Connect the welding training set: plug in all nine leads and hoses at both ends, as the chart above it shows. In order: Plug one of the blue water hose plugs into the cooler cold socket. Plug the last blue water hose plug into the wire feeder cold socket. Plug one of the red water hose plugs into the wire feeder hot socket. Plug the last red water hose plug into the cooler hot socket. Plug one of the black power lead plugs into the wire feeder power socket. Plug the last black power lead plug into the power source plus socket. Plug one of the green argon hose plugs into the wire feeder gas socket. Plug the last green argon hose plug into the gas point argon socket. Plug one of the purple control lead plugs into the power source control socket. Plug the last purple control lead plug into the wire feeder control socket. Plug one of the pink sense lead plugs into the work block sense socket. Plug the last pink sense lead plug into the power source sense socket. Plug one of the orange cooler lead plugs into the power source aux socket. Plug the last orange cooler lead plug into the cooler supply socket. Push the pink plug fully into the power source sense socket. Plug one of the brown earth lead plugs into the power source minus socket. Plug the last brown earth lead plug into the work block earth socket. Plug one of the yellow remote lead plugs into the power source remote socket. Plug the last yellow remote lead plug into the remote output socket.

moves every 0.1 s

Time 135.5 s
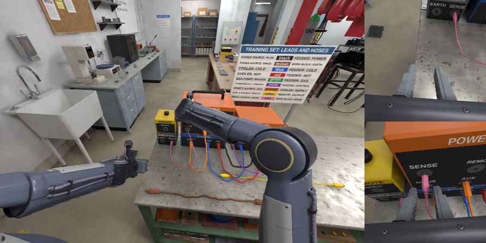C536 R505610403507571570600501490025e547554299 L450639357508571570599499490028e421543265

hold
R500501500
R501504503500500499500
R502508507
R502511510
R501511511
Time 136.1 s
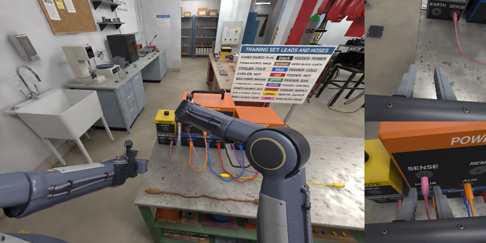C536 R505613405507571570600500490025e546556302 L450639357508571570599499490028e421543265

R502511511
R502509508
R501506505
hold
R501500500
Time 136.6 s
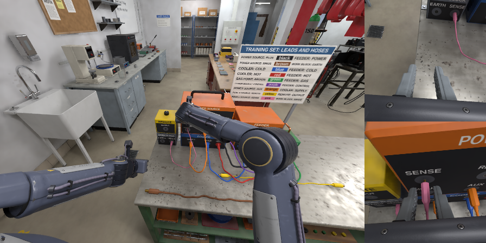C536 R506618410507571570600500490025e545559305 L450639357508571570599499490028e421543265

hold
hold
R500499499500500500475
hold
hold
hold
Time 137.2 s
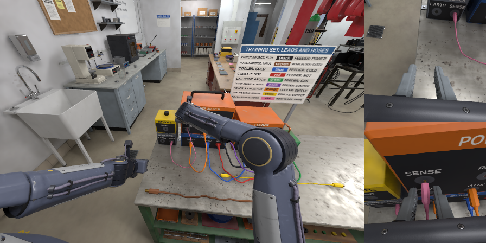C536 R506618410507571570600500490025e544559305 L450639357508571570599499490028e421543265

hold
hold
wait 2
R501499500
R501499503
R502499506
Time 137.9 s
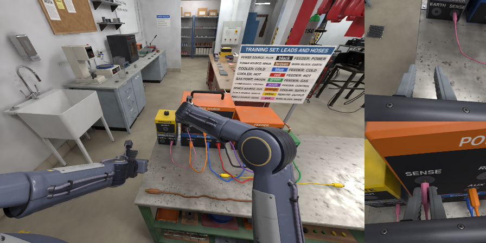C536 R506618411507572569599499490012e544560306 L450639358508570571599499490028e421543265

R502499510
R502500511 L501500500
R502500511
R502500508502500499500
hold
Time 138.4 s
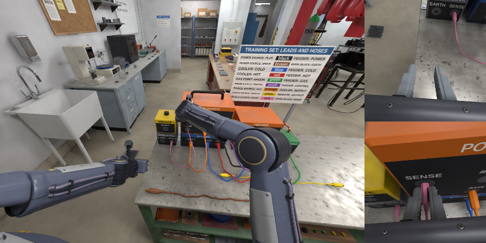C536 R506618413508572569599498490012e544562308 L450639358508570571599499490028e422543266

R502500508502500500500
hold
hold
R501500505502500500500
R501500502501500500500
R501499499
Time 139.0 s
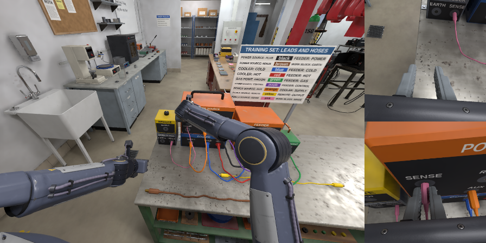C536 R506618412508573568599498489012e544561308 L450639358508571570599499490028e422543265

R500499497500500499500
R500499497
hold
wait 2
R500499497500500500514
hold
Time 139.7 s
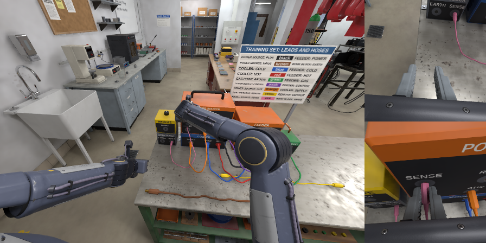C536 R506618411509572569599497489012e543561307 L450639357508571570599499490028e421543264

hold
hold
hold
hold
hold
hold
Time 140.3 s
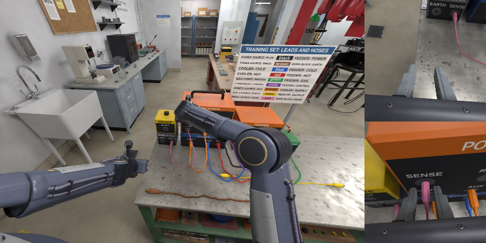C536 R506618411509572568599497489026e543561307 L450639357508571570599499490028e422543265

R501494495 L500499499500499500500
R502489490500501501500
R505483481500503501500 L496499499500497501500
R510481473500506500500 L491499498500493501500
R517480465500510500500 L486499498500489500500
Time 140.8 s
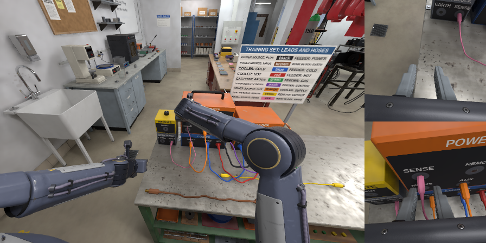C536 R507613406511572568599498486026e545555301 L448639357504571571600500494028e422543265

R523482459500514500500 L481499497500486500500
R529485454500518500500e511481470 L476499497500483500500
R532489451500519500500 L474499495500481500500
R533492451500520499500 L475499494500480500500
R534495451500520499503 L478500493500480501500
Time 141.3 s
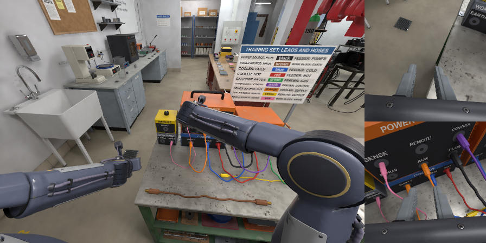C536 R522605381532572562590498456026e551546284 L435639356482571568597500526028e421543265

R536501457500520500500 L486501494500481501500
R541508462500520500500 L493501494500481500500
R545517467500520500500 L502502495500481500500
R548523471500520500500 L508503494501481500500
R547526474500520500500 L513504494501481501500
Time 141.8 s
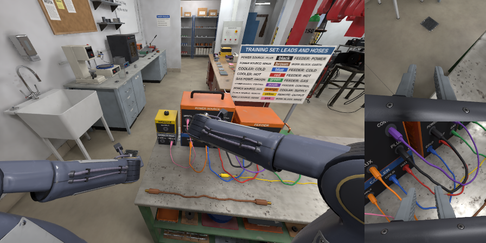C536 R543611362551571548569499428029e557542275 L433640353460571558582500558028e425543274

R547527474500520500500 L515504493500481501500
R545527473500519500500 L517504491500481500500
R543527471500519500500 L518504489500480500500
R542528470500520500500 L520504488500480500500
R541528470500520500500 L521505488500480500500
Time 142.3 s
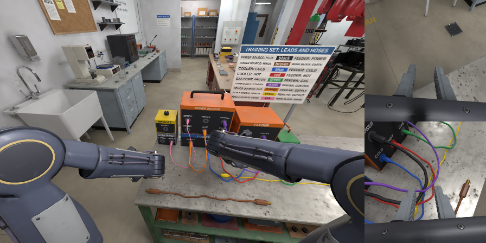C536 R567626348565571527539500408029e561542273 L442643349441570540556500583028e436545289

R538528469500520500500 L523504487500481500500
R536528468500520500500 L525504486500481500503
R534528468500520500500 L526505485500481500500
R531529469500519500500 L527507485500481500500
R525532474500516500500 L524513486500483500500
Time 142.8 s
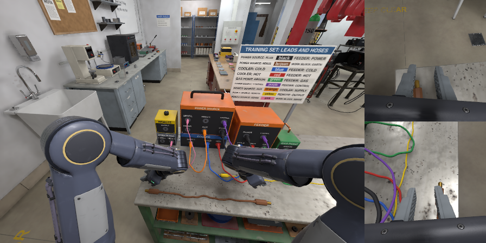C536 R584640333570571505507500400029e562544278 L453645342432570520527500596029e450549300

R520536478500513500500 L520521488500487500500
R513537485500508500500 L512527492500492500500
R507535491500505500500 L507529495500495500500
R502527495 L503524497
R500518498 L501518499500499499500
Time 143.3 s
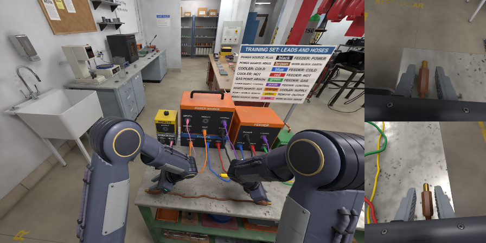C536 R592659325570571492489500401029e559550291 L461659338429570507509500600031e462556310

R499508499 L499509499
hold
hold
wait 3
R499500500
L499499500
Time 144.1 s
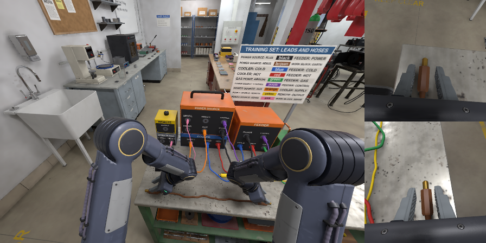C536 R592662325570571492490500401029e558551293 L461661338429570506509500600031e462557311

hold
R499499499 L499500499
hold
hold
R499502499 L499502499
R499505499 L499506499
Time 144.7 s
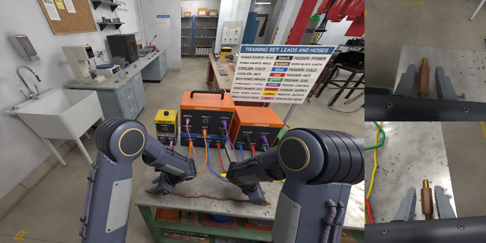C536 R591663325570571492490500401029e558551294 L461662338429570506509500600031e462557311

R499509499 L500510499500501500500
R499512499501500499500 L500514499
R498514499 L500516498
R498515499 L499516498
R499514499 L499515499
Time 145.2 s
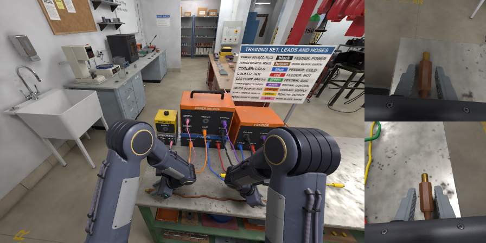C536 R591670325570571493490500401029e555555300 L461670338429570507510500600031e466561315

R500514499e499510513 L499514499
R500510499 L500510499
R500506499 L500506499
R499502499
hold
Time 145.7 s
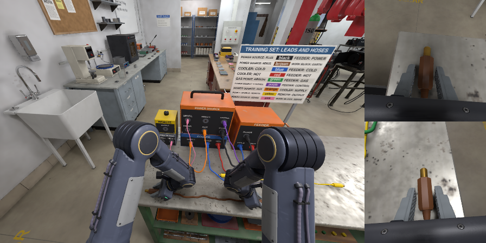C536 R591674325570571493490500401029e554558304 L461674338429570507510500600031e468564317

hold
R500500499500500500471 L500500499500500500469
hold
hold
hold
hold
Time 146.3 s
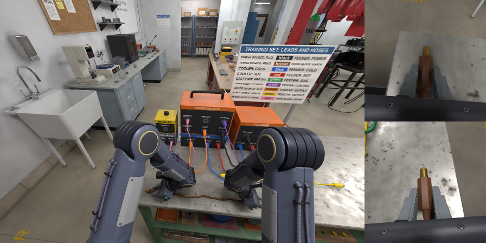C536 R591674325570571493490500401021e554558304 L461674338429570507510500600021e468564317

hold
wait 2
R499492499 L500493499
R499485499 L500485500
R499474499 L499473499
R500463499 L499463499e480481483
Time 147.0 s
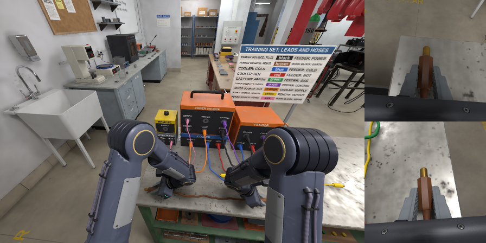C536 R591668325570571493490500401021e555554299 L461668338429570507510500600021e466560314

R498454499500499500500 L498454499500501500500
R496450500500498500500 L496452501500502500500
R490454502500495499500 L491460502500505500500
R482462505500492499500 L486472504500508500500
R471472508500488499500 L479486507500512501500
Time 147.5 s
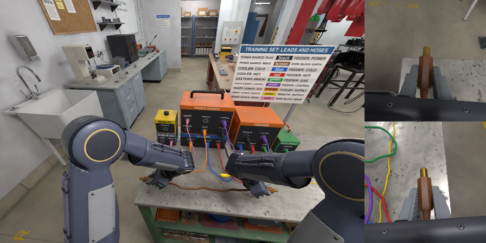C536 R588647326570571497495501400021e562544279 L458648339430571511515500599021e453549302

R463478509500485499500 L475496509500516501500
R458484510500482500500 L473504509500518500500
R453486510500481500500 L472507508500519500500
R450486510500481500500 L474508508500519500500
R450487510500481500500 L477508507500519500500
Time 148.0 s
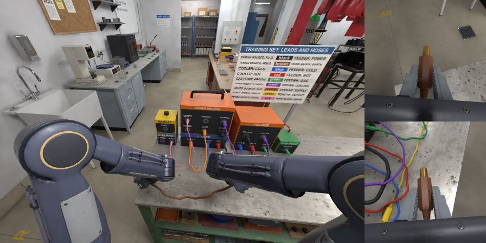C536 R567637331569570518525500403021e558542273 L445648344436570531544501590021e442546295

R448487509500481500500 L478508506501519499500
R447487508500481500500 L480508505501519499500
R446487507500481500500 L482508504500519500500
R447488509500481501500 L485508505500518500500
R452492514500482501500 L492508511500518500500
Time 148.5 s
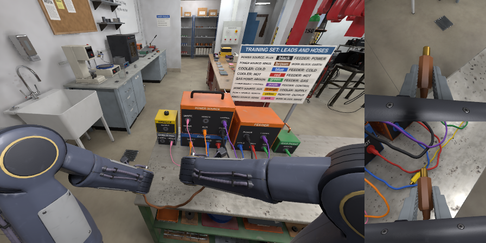C536 R536629337557570543560500420021e552541272 L434654348453571553575500566021e433545289

R458495522500482500500 L499508518500518500500
R467500534501482500500 L509509529500518500500
R474504543501482501500 L517509538500517500500
R480508549500482501500 L524509545501518500500
R483509552500482500500 L527509548501518500500
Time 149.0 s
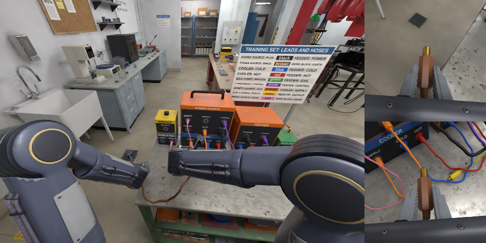C536 R519630356540570558582500443021e545544280 L439659364472571565592500539021e432549297

R483510554501482500500 L529510549501518500500
R482510554501482500500 L531510548500518500500
R481510552501481501500 L532509546500518499500
R481510551501481501500 L532509545501519499500
R483509546501483500500 L529508540501517500500e505519525
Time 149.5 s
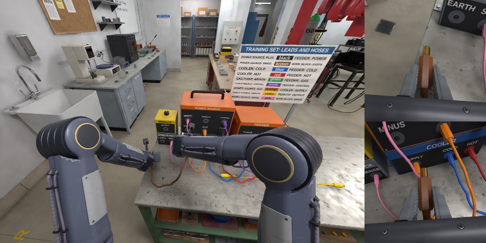C536 R509636383519570569596500473021e542552295 L454665389495571570600500507021e435558312

R485508538500486500500 L525507534501515500500e506516521
R489505526500489501500 L520503524501511500500e504513515
R493503517501493501500 L513502515500506499500
R498500508 L506499506500503499500
R500499501500499500500 L502499501
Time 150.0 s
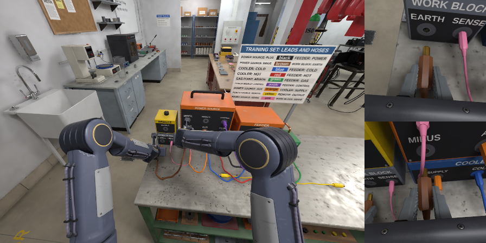C536 R503639397507570571600500490021e542558303 L463668401508571570599499490021e436564318

hold
R501499499
hold
hold
R501499498 L501498499
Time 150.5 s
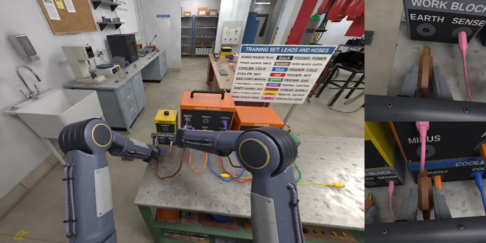C536 R503639397507570571600500490021e542558303 L463668401508571570599499489021e436564319

L502498499
hold
R501499499
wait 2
R500499490
R499499480e503493492
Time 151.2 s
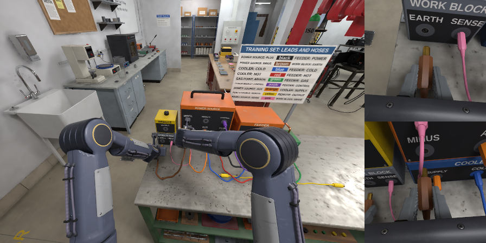C536 R503639396507570571600500490021e542557302 L463668401508571570599499489021e436564318

R498499465e503488485
R498499455
R504499453500501501500
R513500460
R524500477
